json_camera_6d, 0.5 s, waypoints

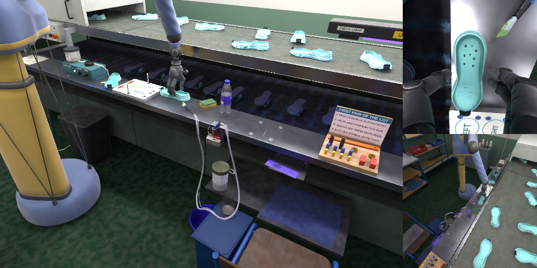R -163 -295 1818, -2 83 55, -51 47 -72, 80, tips 0 -52 176, 15 50 178, -15 51 178. Base. Camera 1562, 1 -83 -55
{"arm": {"position": [-0.163, -0.295, 1.818], "rotation": [0.862, 0.294, -0.414, -0.507, 0.471, -0.722], "gripper": 0.080, "thumb": [0.000, -0.052, 0.176], "index": [0.015, 0.050, 0.178], "middle": [-0.015, 0.051, 0.178]}, "base": [0.000, 0.000, 0.000]}

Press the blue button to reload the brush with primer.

{"arm": {"position": [-0.157, -0.292, 1.804], "rotation": [0.842, 0.312, -0.440, -0.539, 0.458, -0.707], "gripper": 0.055, "thumb": [0.000, -0.038, 0.163], "index": [0.015, 0.036, 0.163], "middle": [-0.015, 0.037, 0.163]}, "base": [0.000, 0.000, 0.000]}
